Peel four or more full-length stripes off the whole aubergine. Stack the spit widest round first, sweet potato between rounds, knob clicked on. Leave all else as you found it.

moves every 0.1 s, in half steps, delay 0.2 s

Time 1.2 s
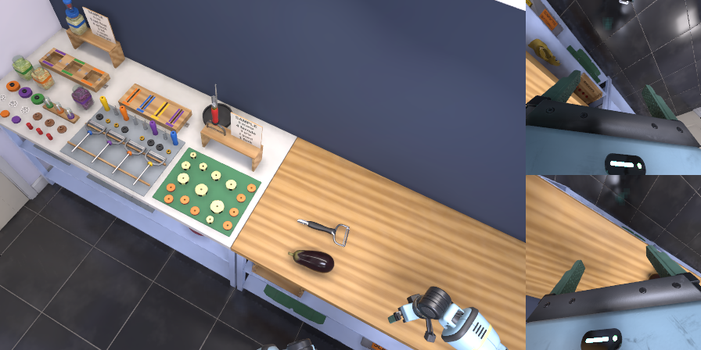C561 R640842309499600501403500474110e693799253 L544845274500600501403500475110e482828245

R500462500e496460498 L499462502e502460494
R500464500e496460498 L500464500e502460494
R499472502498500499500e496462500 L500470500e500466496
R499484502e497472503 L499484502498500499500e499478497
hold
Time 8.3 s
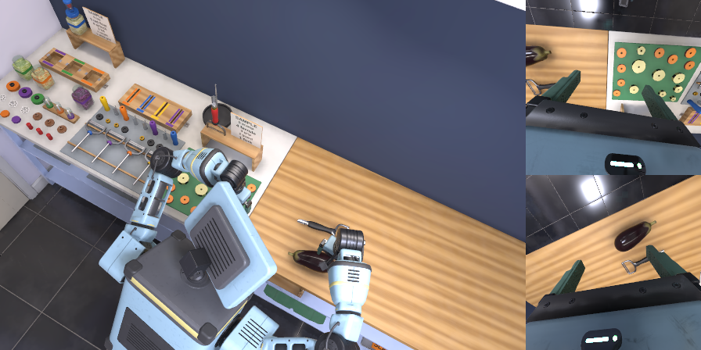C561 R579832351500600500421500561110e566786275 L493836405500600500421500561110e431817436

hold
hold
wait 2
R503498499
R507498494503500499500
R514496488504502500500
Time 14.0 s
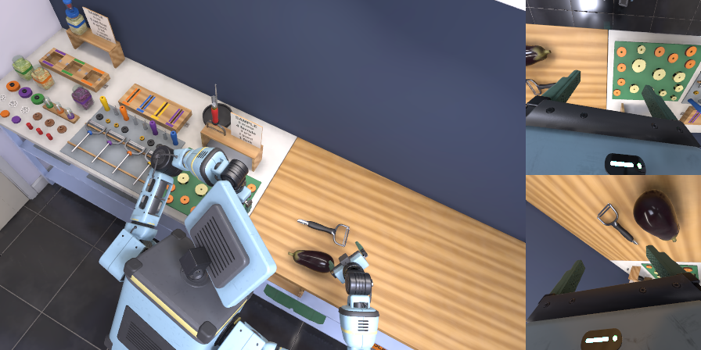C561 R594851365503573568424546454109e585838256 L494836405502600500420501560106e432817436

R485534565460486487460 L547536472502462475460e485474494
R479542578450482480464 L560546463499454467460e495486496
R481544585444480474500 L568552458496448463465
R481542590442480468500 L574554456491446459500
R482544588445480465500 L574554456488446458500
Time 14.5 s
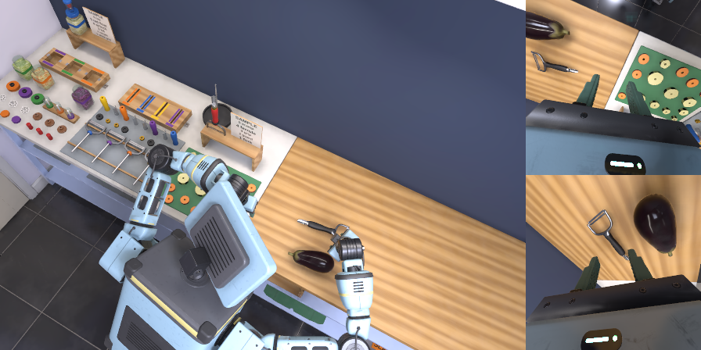C561 R590861383507593535439532428044e589831291 L507847396524597505406522528034e431813435

R486550583447480462500e437480662 L572554455485448459500
R490558574450480459500e425492648 L573554453481450457500
R494566554458482460500e432510617 L573554453478452456500
R499570532465484465500e446522579 L569554456476454455500
R503558519476488474500 L564562458473456456500
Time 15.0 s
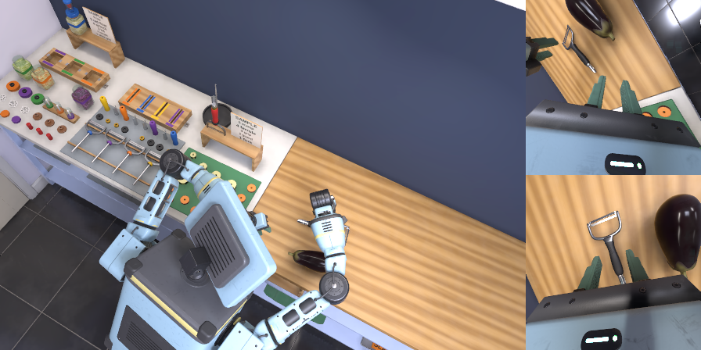C561 R587876404537592492461507408044e573828332 L527862384556582510421557477028e442820434

R502538510487492484500 L554568465471460457500
R500516504494496493500 L542566474470466459500
L528560481473472462500
R500500500 L516544489480480472500
L509528495487490484500
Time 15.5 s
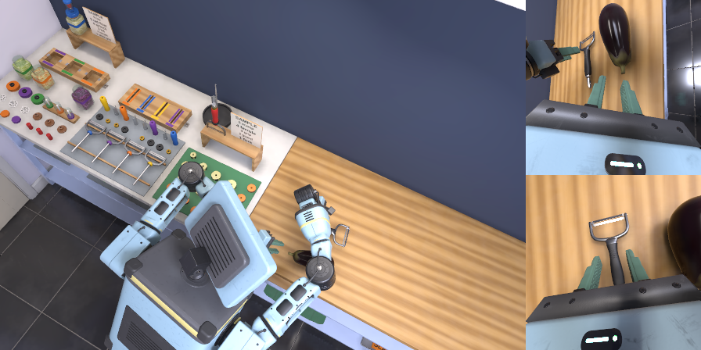C561 R587885407550585483467500405044e568832340 L540879375579560514460567438028e453842432

L505512498494496493500
hold
L500500500
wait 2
R500510500 L504506500
R499522502 L510514502
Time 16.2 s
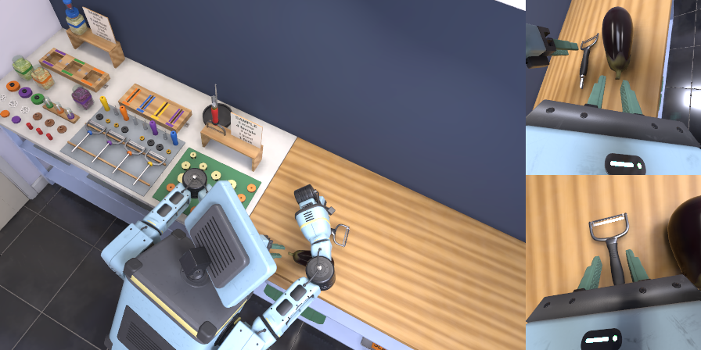C561 R587885407550585483467500405044e568832340 L541882375582555515468566432028e453849431

R500540504500502500500 L520526504
R499552506 L528536506
R499552506 L532538507e513514490
R499542502 L527534507e514510488
R500532500 L524524504502500501500e510512491
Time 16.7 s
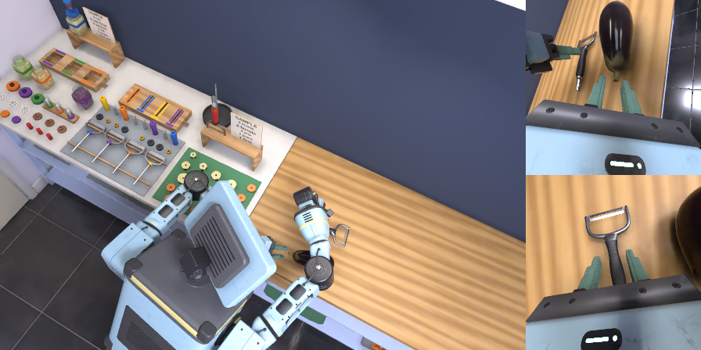C561 R587895408549585482466500406044e567838342 L546889376582555515468566432028e455853430

R500524500 L523522503
R500520500 L517518505
R500516500 L512512503
R500512500 L508506501
hold
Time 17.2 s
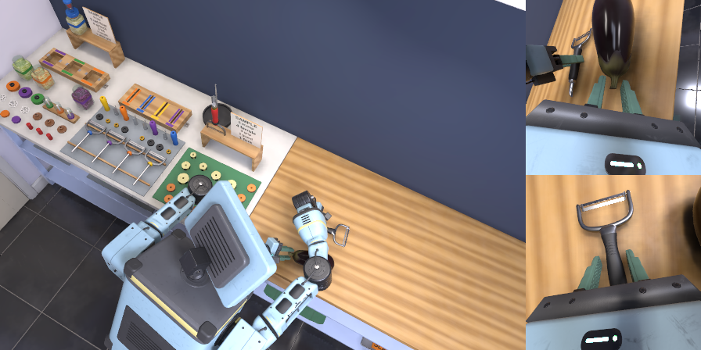C561 R587901408550585483466501406044e567841342 L552895377582555515468566433028e457856427

hold
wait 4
L503500503
hold
hold
hold
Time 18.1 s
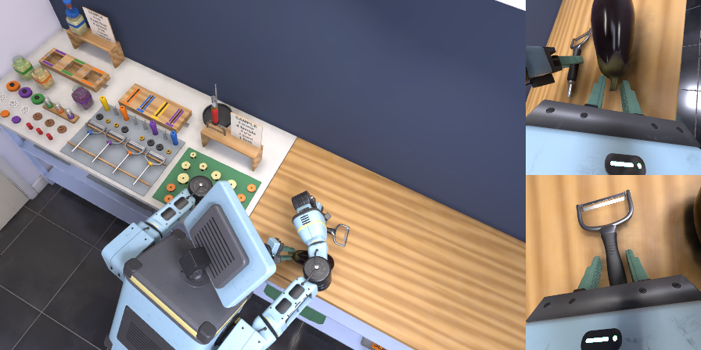C561 R587901408550585483466501406044e567841342 L553895377582555515468566433028e458856427

R500506500
R500498500499502502460 L500502500500500500481
R500498500499502502460 L500500500
R500498500500500500462 L500500500
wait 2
R500496500 L500500500498500499495
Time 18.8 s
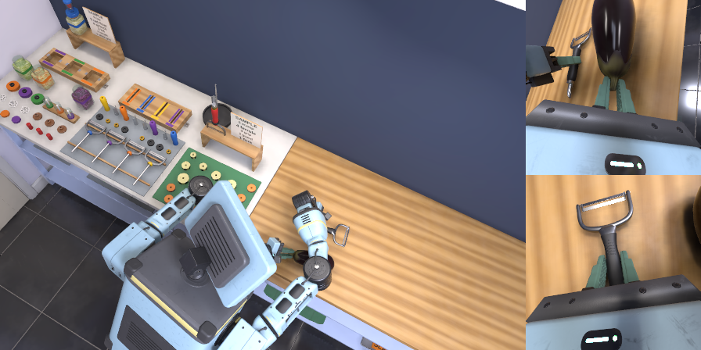C561 R587901408550585482466500406025e567841343 L553896377582555515468566433013e458856427

R500494500
R498488499 L500500500500500500504
R499484497
R501478498503506499500
R501474498506512501500
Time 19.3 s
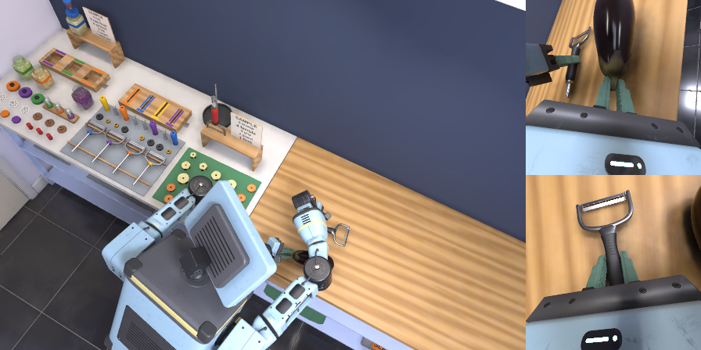C561 R587899408550585482466500406025e567840342 L553896377582555515468566432012e457856427

R499468497514522502500e505478493
R500464496522534501500
R498460495526542500500
R498456495529548504500
R500454496529552504500
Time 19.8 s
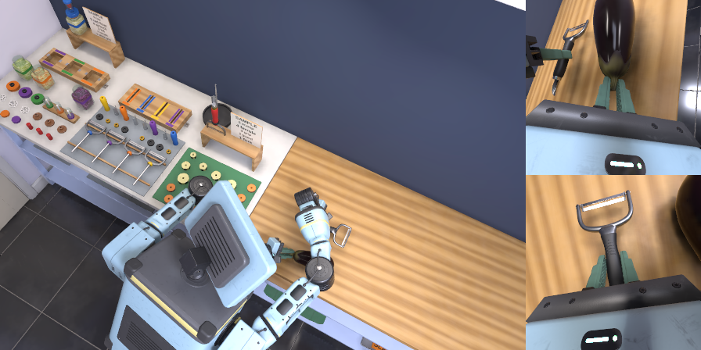C561 R587891407546587483447512416025e569835340 L553896377582555515468566432012e457856427

R500454496527552503500
R499456493525552502500
R499456491524552504500e510478482 Le500500500
R500458485524552504500e512476477
R501458478524554504500
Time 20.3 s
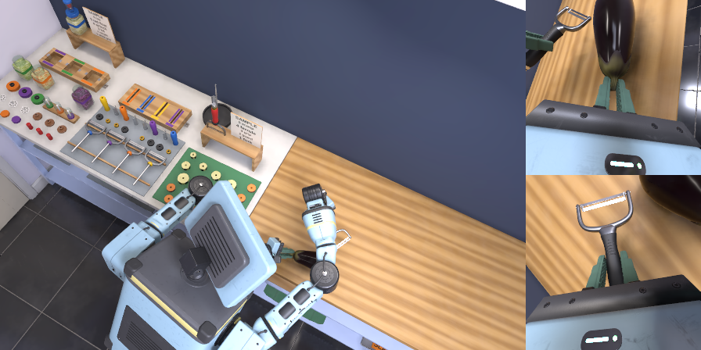C561 R587879405536592487414527456025e571831336 L553896377582555515468566432012e457856427

R501464472522554505500
R503468468521556507500
R505478463519556506500
R506482461517556505500e524492454
R506486457517556507500e523482451
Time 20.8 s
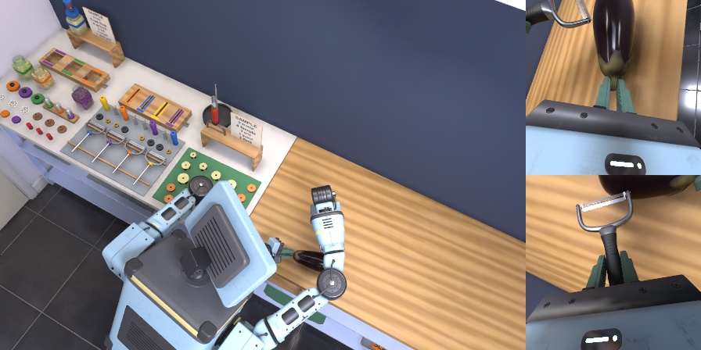C561 R587869398526596491404526510025e577828326 L553896377582556515467566432012e458856427

R504490456516556509500e523484447
R504494456514556508500e522496449
R506496455512556507500e521502450
R506498455512556507500e521508450
R506496455511558509500e519506451
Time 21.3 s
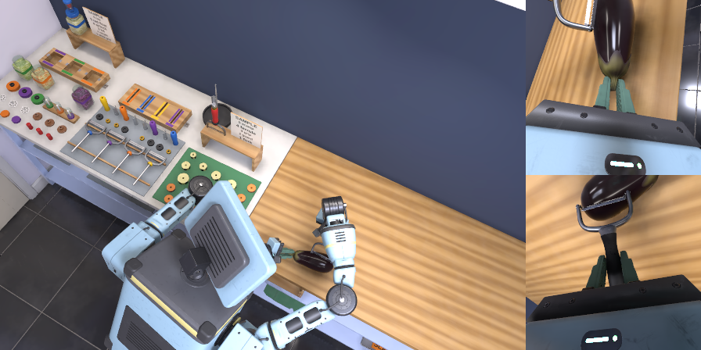C561 R588865387515599494422515561025e583825313 L553896377582555515467566433012e457856427

R506496455509558510500e516504448
R506492457509558510500
R505494459507558509500
R503496462504558511500
R503496468504556511500
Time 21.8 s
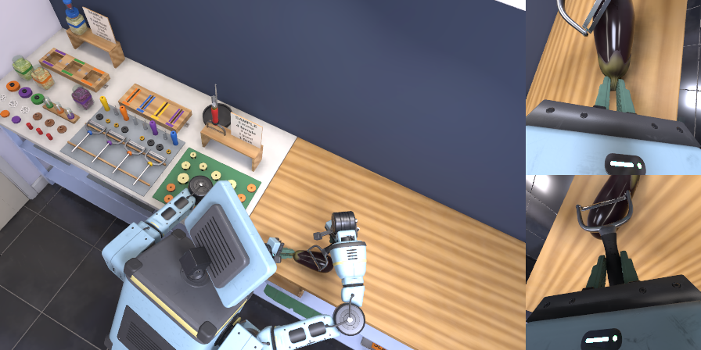C561 R589864374504600498466503594025e587827299 L553896377582556515467566432012e457856427

R503496473504556511500
R501496478502552512500e503498473
R501498483501544509500
R500498489499530506500
R501500494500518504500
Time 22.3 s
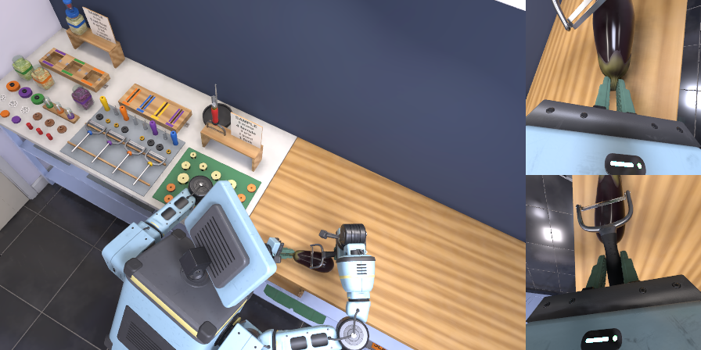C561 R590863366494600502516499599025e588828291 L553896377582556515467566432012e457856427

hold
R500500500500502500500
hold
hold
hold
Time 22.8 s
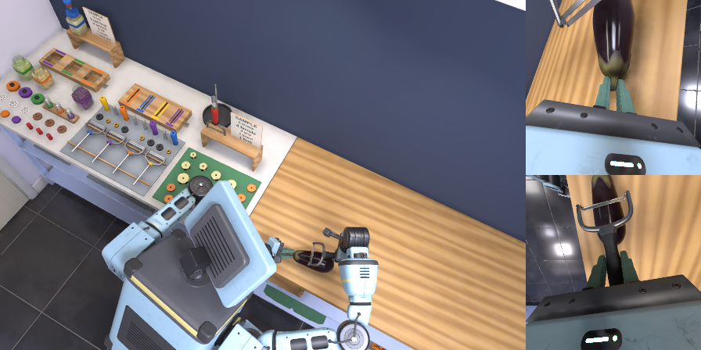C561 R590863365492600503528500596025e589828290 L553896377582556515467566432012e457856427

hold
hold
L499498497
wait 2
L500500500
hold
R498500499
R491506501503500499500
R482514501505500498500
R469526502509498499500
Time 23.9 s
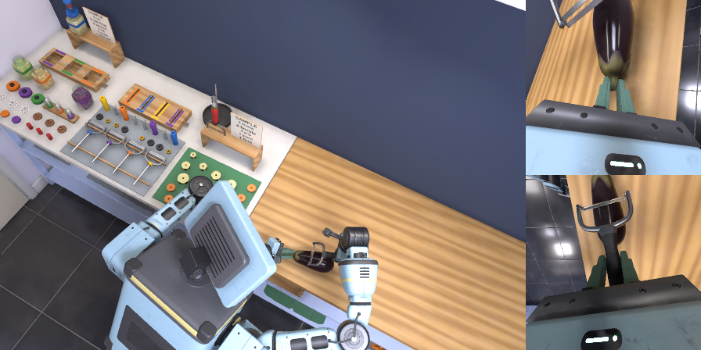C561 R590863365492600503528500596025e589828289 L553896377582555515468566432012e458856427

R459532504512498498500
R459534504512498497500
R466532503510498498500
R480526502506498501500
R493522501
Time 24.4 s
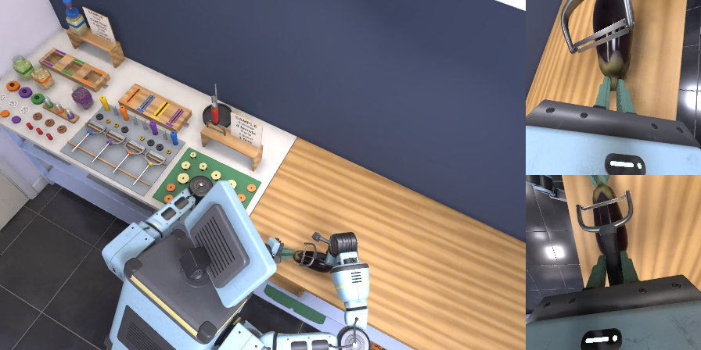C561 R581871366495599512527490596025e589832285 L553896377582555515468566432012e458856427

R499518502
R502516501
R504510502499500497500
R504506500
hold
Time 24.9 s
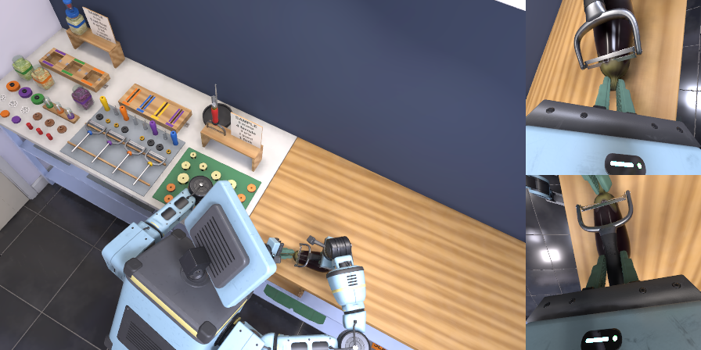C561 R578876367493599514526488596025e590835284 L553896377582555515468566432012e458856427

hold
hold
R515500496
R525496493499500497500
R534496491500500500500e498492488
R542498490500500500500e499494487
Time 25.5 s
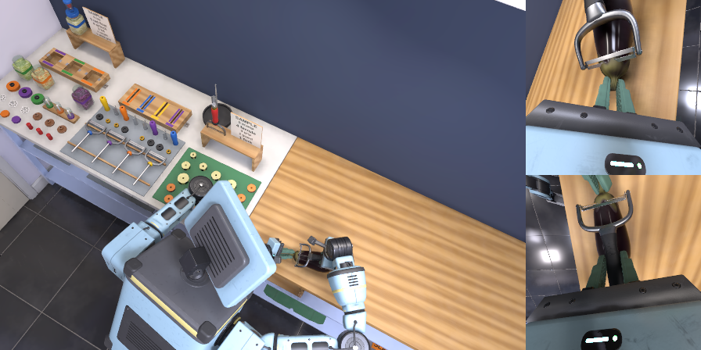C561 R580875366491599514526488596025e590835283 L553895377582555515468566432012e458856427

R542500490499500502500
R542502490500500504500
R542504490501502503500
R542504490501502503500
R542506490499500502500
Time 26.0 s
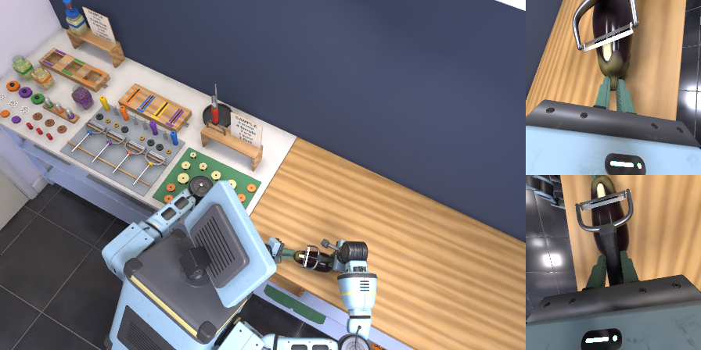C561 R589875364484597516526488596025e590835280 L553895377582555515468566432012e458856427

R542508490499500502500
R542510490500500504500
R541512491501500509500
R538516492502500510500
R535518494502500510500
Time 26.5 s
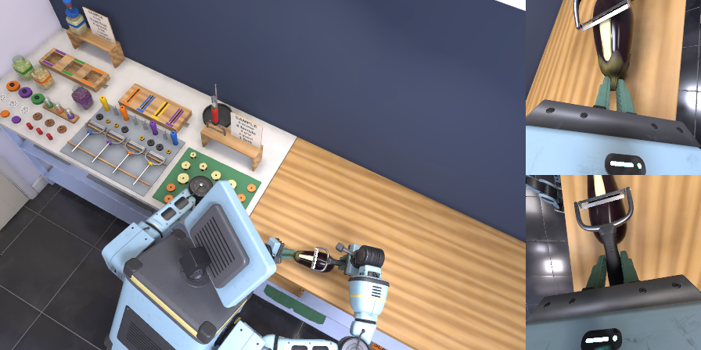C561 R599876362474595518526489596025e590838280 L553895376582555515468566432012e458856427

R536520492501500509500
R536522492501498509500
R535524494501498509500
R533524495503500508500
R530526496501500507500
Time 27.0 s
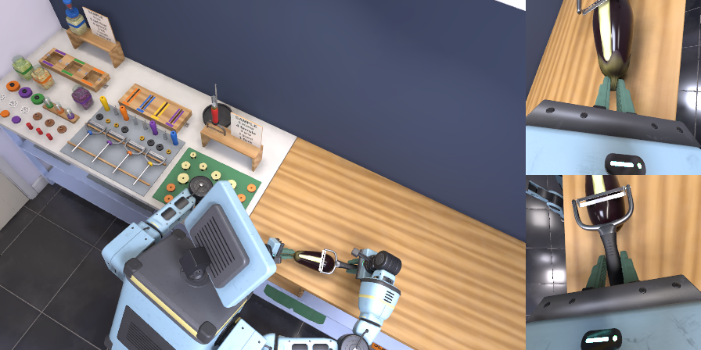C561 R607880360460589521525489596025e590841283 L553895376582555515468566432012e458856427

R530526496501500507500
R530528496501498507500
R530524496500500504500
R528508495499500502500
R526488496 L497502503499500502500
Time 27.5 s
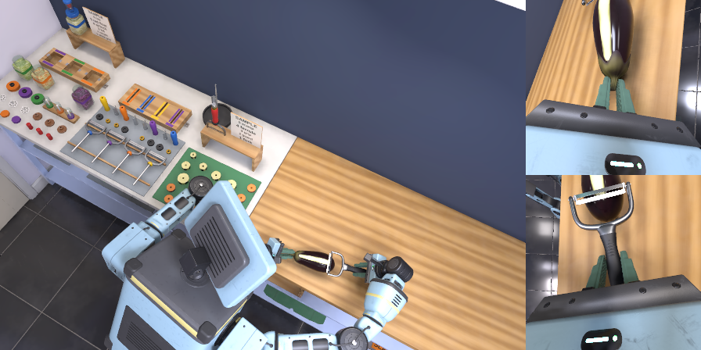C561 R614886359451584523526488596025e590844289 L553895376582555515468566432012e458856427

R513458499 L497500501489500504500
R502440501499500497500e497468503 L498500499478502506500
R488442503496500494500 L500502500468504508500
R475452507494502489500 L498502499464504508500
R467466510492502479500 L499502497460504511500e476498516
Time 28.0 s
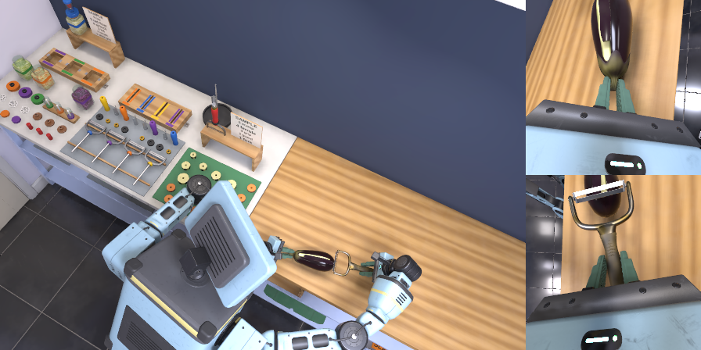C561 R617876358454586522525489596025e590839291 L553896377579561505464554424012e455857429

R461474509489502471500 L499502497458506512500
R451480512486502468500 L498500499453506512500
R446482514485502465500 L500502500453504512500
R445480516486502466500 L500502500453504512500
R445480516486504468500 L499502497452504514500
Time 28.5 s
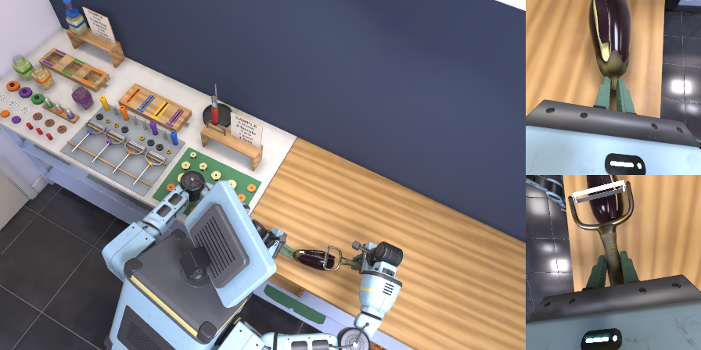C561 R605869362479597511525494597025e590833286 L553896377571565475455515412012e449858433

R446480514486504468500 L499502497452506514500
R449482513486502468500e492468529 L499502497455506513500
R458484512489502476500e491470531 L499502497458504512500
R471488507492502483500 L499500497463504510500
R486494503495500491500 L499500497467504510500
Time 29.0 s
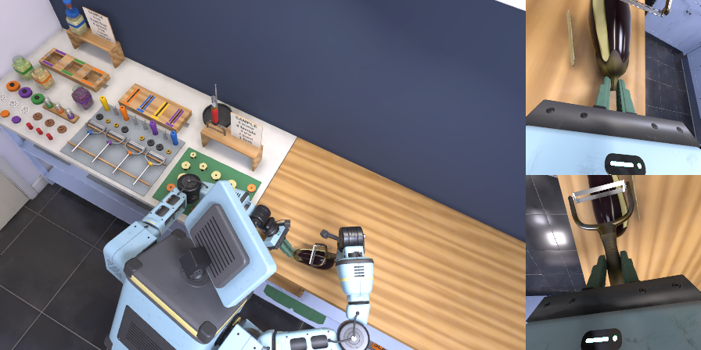C561 R591864366508600498527499596025e588826291 L553896377562556445452471417012e446867432

L500500496473504508500
hold
L501500498496500500500
hold
hold
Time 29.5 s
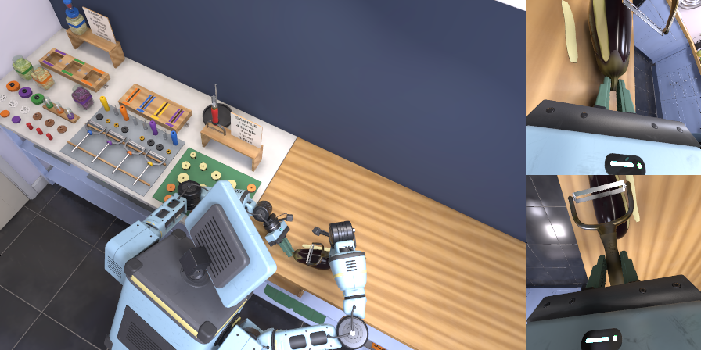C561 R589863366512599496527501596025e587824293 L553896376557548434453453425012e445874430

hold
R492506503
R483514508499498502500
R473526517497496501500
R464534522497494503500
R464534522
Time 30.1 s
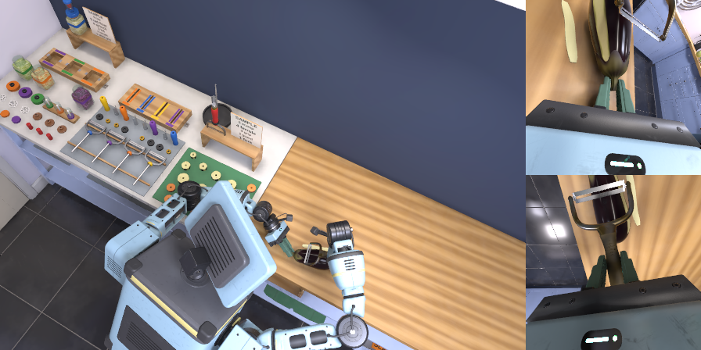C561 R586867368511599495526502597025e587826295 L553896376558548434453453425012e445874430

R471530516498496504500
R483524510
R494520504
R500518500
R503516497
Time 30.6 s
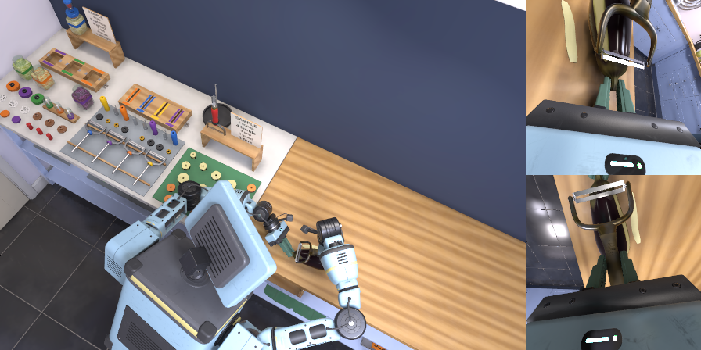C561 R580874372509599494523504597025e587828300 L553896376558548434453453425012e445874430

R503510497
hold
hold
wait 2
R513498499500498496500
R525494498500496496500e499490491
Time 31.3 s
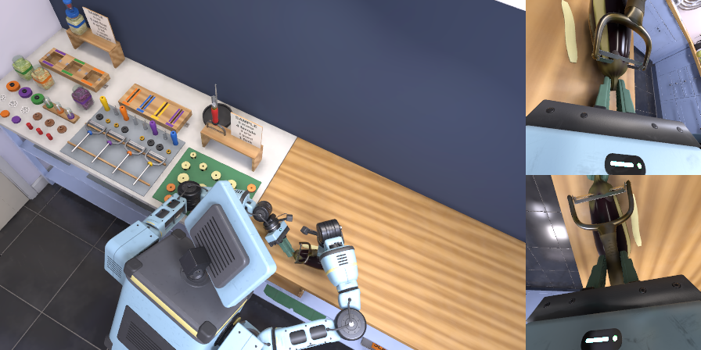C561 R580876372508600495523503597025e588830299 L553896376558548434453453425012e445874430

R535492494501496498500
R541496491501498503500
R541498491500500504500
R539498491501502507500 L497500501
R541500491501502507500
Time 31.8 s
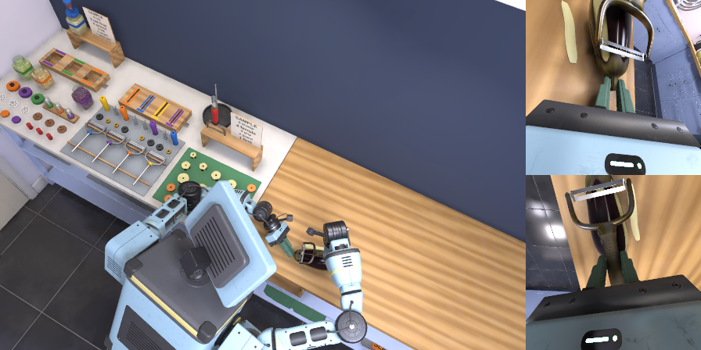C561 R586875371505600496521503598025e588830296 L553896376558548434453453425012e446874430

R541502491502500505500
R539504491502500505500
R540504489500502504500
R540508489501502507500
R539512491502502510500
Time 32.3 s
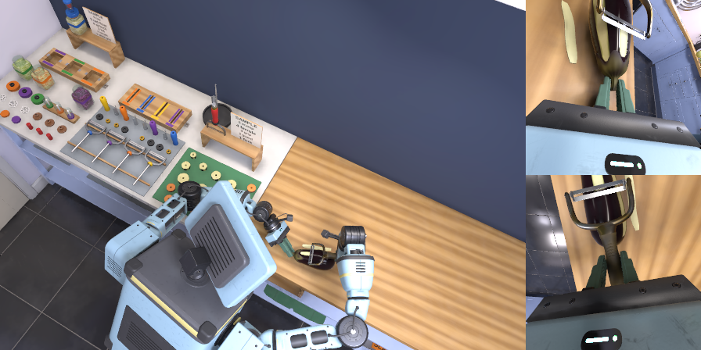C561 R596875368495600499521502598025e589832294 L553896376558548434453453425012e446874430

R537514490502502512500
R537516490502502512500
R534520491502502510500
R534520491501502509500
R533522488501502509500
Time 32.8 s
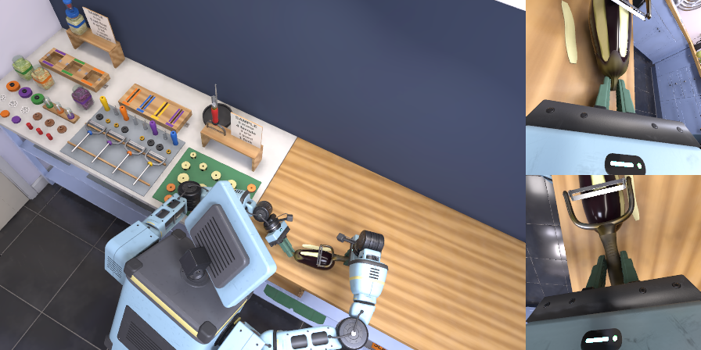C561 R605878366481598502522502597025e589836293 L553896376558548434453453425012e446874430

R531524489502500510500
R531526489502500510500
R530526491501500509500e499506517
R530526491499500506500
R530522491500500504500
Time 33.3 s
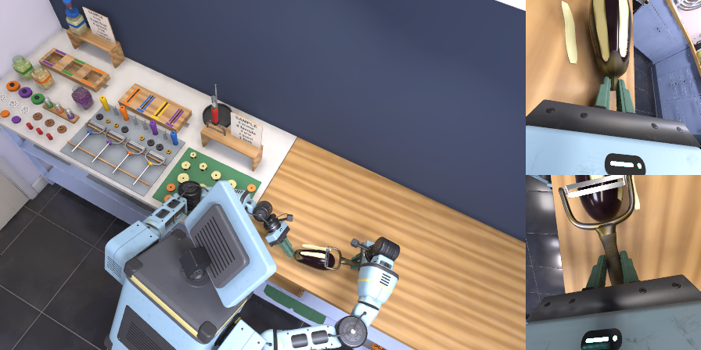C561 R612884364469595506523502597025e589839296 L553896376558548434453454425012e446873430

R527506492
R519480495 L497500501499502502500
R510452498 L498500499489502504500
R500438500 L498500499480502507500
R485444504499500491500 L499502497477504508500
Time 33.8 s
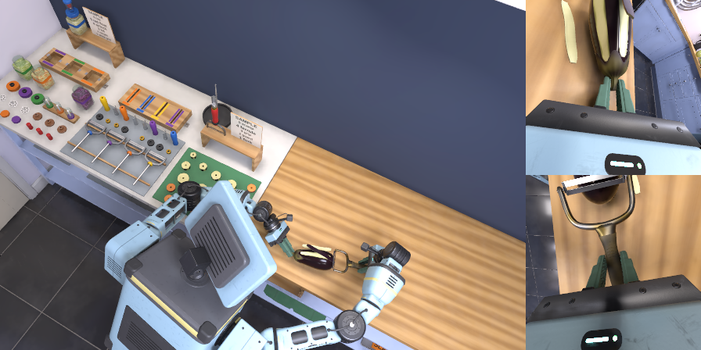C561 R619884362466594506523502597025e589838300 L553896376557547433453452426012e445874429

R473460508499500482500 L501500498478504506500
R462474508498498473500
R455484509499498467500e503478462 L501500498495500502500
R448488510499498462500 L499500497
R443488510499498462500 L498500499500500500500
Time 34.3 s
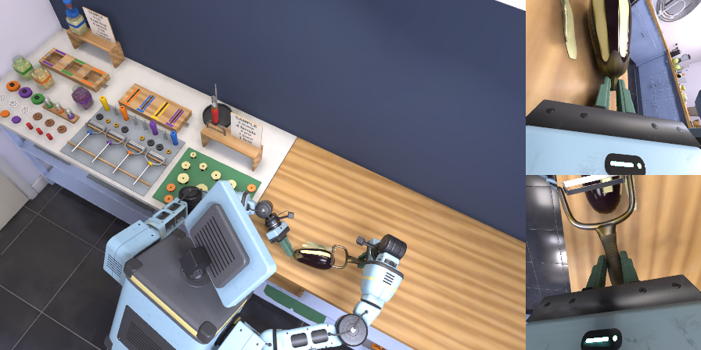C561 R612872364481598505522500597025e589832292 L553896376553538425454438436012e446879427

R444488513498496464500 L500500500
R447492512497498466500
R461504509498498473500
R476516505500498485500
R488522502
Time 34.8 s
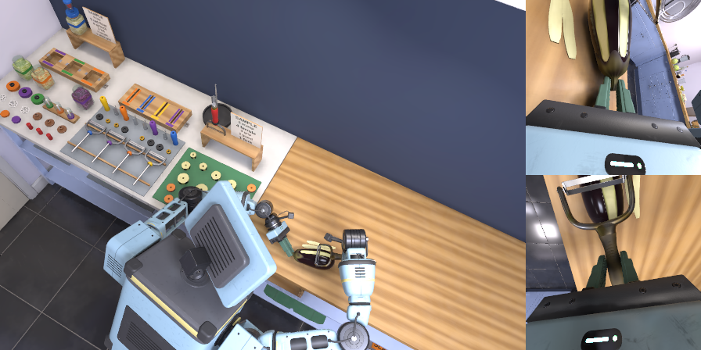C561 R598870367516599502520495598025e589828290 L553896376553538424454438436012e446879427

R496522500 L500500500500500500510
R501516498
R503510499
hold
L500500500503500499500
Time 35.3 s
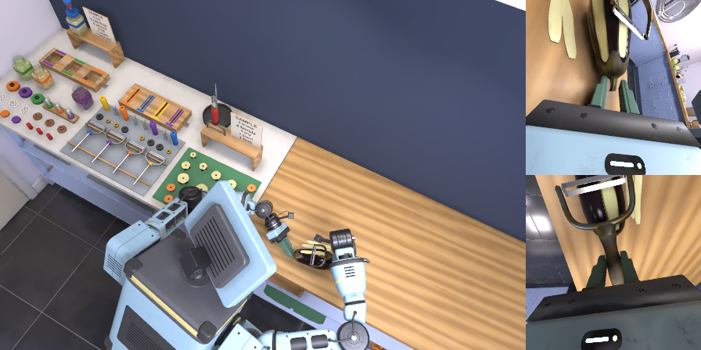C561 R595874367519598503519493598025e589830290 L552896376553538424454438436022e446879427

L500502500508502497500
L502502501516502494500
L502500501531500489500
L501500503547500483500
L501502503561500480500
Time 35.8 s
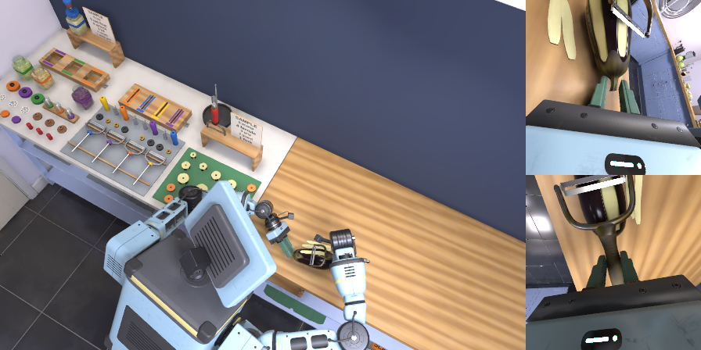C561 R595874367519598503519493598025e589830290 L553897376554543428451446431022e446876429

L503502503570498480500e507408525
L503500503567494481500e514396519
L500500504564494484500
L498502504561492485500
L502500505562490483500
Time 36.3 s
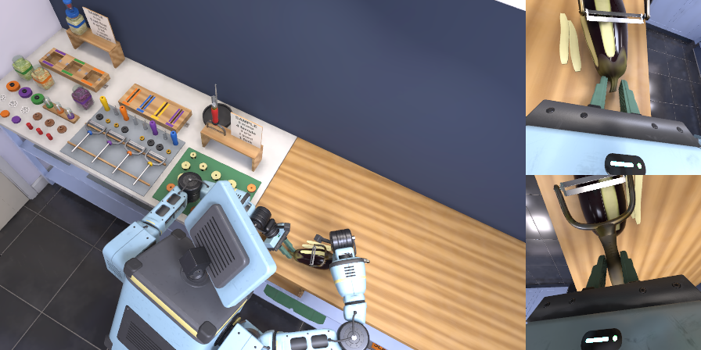C561 R595874367519598503519494598025e589830290 L553897376566564461448502415022e449854434

L503500503560488482500
L505496504556488481500e533498479
L503496503548488484500e533490479
L501496503533492488500
L501498503519496491487
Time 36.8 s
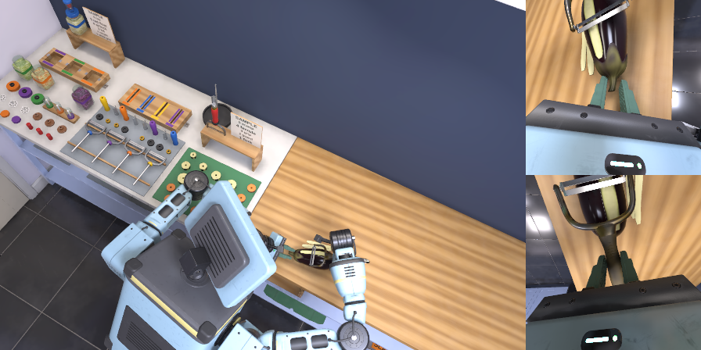C561 R596874367519598503519494598025e589830290 L553897377579561504461555426022e456851429

L501500503509498495500
hold
L500500500500500500495
R503498499499500497500
R502486501
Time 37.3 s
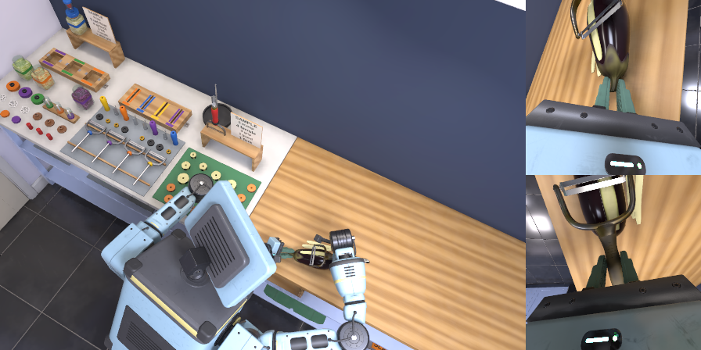C561 R596874367519598502519494598025e589830290 L553896378582555514467566433012e458852428

R496472500498500495500 L500500500497500503500
R481458503497500488500e493470512 L500502500487500505500
R475456507496500483500 L501502498482502505500
R482474505 L501502498488502503500
R495494502499500497500
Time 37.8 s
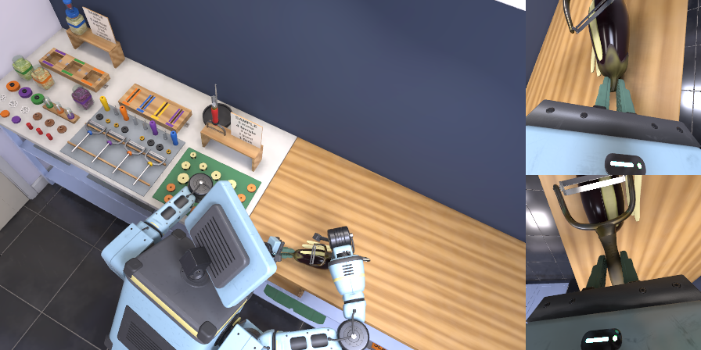C561 R593868368526597501519494598025e588825292 L553896378581558511466561429012e457852429

hold
hold
R493490501500500496500 L498502499484504506500
R486484503498500490500 L499504497467506512500
R488488503 L499506497460506513500e478496515
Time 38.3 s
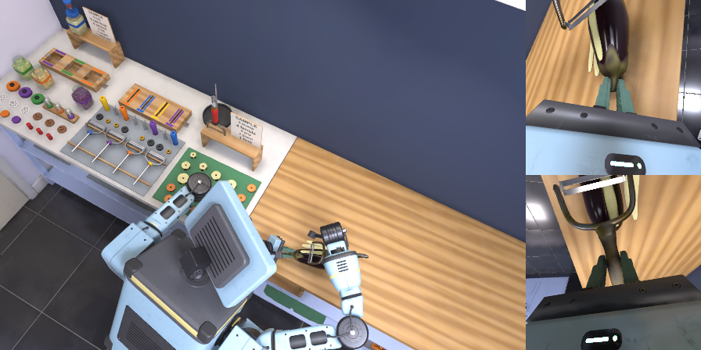C561 R592866368529596499519495598025e587824293 L553896377580559507465557426012e455852429

R496496500499500497500 L497506497457506514500
L498504495457506514500
L498504495457504514500
L500504496458504512500
L501504498462504512500
